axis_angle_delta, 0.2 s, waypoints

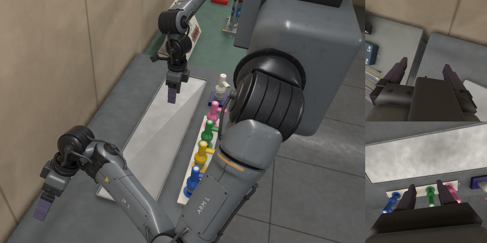R 307 -239 236, 0 0 -100, 0 -100 0, 53. L 502 298 221, 33 35 -88, 16 -94 -31, 94. Base. Camera 100 701 1010, 12 -72 -68, -96 -25 9

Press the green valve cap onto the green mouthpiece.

done
